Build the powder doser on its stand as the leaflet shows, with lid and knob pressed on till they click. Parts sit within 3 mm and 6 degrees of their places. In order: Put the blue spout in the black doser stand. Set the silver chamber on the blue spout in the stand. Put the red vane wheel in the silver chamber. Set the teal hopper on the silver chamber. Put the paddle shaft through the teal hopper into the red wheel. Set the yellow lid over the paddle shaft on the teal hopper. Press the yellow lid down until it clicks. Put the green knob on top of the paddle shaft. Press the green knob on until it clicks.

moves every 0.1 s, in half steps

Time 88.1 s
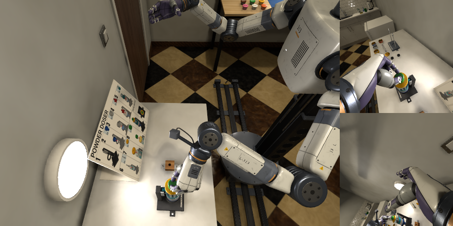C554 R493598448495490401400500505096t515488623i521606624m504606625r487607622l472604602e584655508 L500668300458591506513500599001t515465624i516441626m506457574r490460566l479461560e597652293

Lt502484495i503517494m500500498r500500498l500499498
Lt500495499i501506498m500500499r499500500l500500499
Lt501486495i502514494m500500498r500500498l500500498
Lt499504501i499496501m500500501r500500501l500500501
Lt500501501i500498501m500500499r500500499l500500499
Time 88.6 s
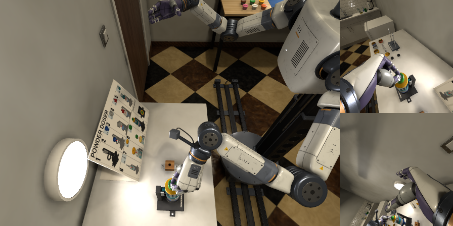C554 R493598448495490401400500505096t515488623i521606624m504606625r487607622l472604602e584655508 L500668300458591506513500599000t515461623i517447624m506457573r490460565l479461559e597652293

L500504500t500502501i499496501m500500501r500500501l500500501
L500514500t501496499i501503499m500500499r500500499l500500499e504500496
L500522500t500502501i499497501m500500502r500500502l500500501e506502497
L500522500
L502526500t498504501i499497501m500500501
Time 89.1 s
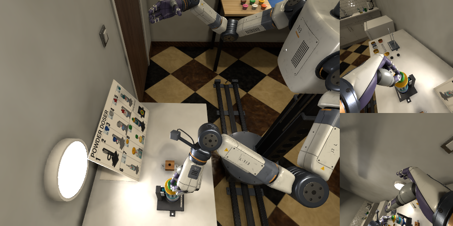C554 R494598448495490401400499505096t515488623i521606624m504606625r487607622l472604602e584655508 L500670300457590505513500599000t517459623i516446625m506457574r490460566l478461559e598652293

L500532500t498505501
L498534500t497506501i499497501
Lt496506502i499496502
Lt496507502i499495502
Lt498501500i500499500r500500499
L496526500t498495498i500504498m500500497r500500497l501500498
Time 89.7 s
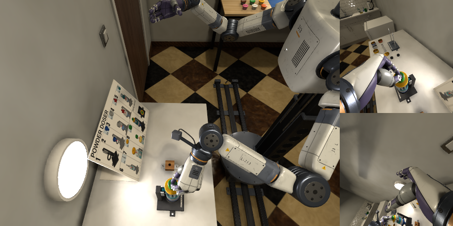C554 R494598448495490401400499505096t515488623i521606624m504606625r487607622l472604602e584655508 L501670300456590505513501599000t518461623i517447625m506457574r490460566l478461559e598652292

L496510498
L496496500t499493498i501506498m500500497r500500497l501499497
L496484500t499491497i502509497m500500497r500500497
L498478500t498504502i499496502m500500502r500500502l500500502
Lr500499503l500501503
